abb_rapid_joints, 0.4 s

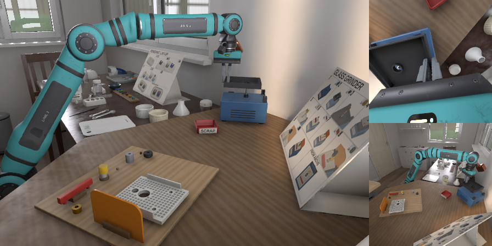R joints -31 28 61 0 91 -60, 805 451 167, -1 0 -100, -100 -1 1, 8. Base. Camera 884 -707 414, -21 91 -36, 98 22 0
MoveAbsJ [-31.2,28.1,61.0,0.1,91.0,-59.5], vmax, fine, tool0;
g_MoveTo 8.4;
Set_base [0.0,0.0,0.0];

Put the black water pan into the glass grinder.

MoveAbsJ [-31.3,27.9,64.6,0.1,87.4,-59.5], vmax, fine, tool0;
g_MoveTo 0.0;
Set_base [0.1,-0.1,0.0];
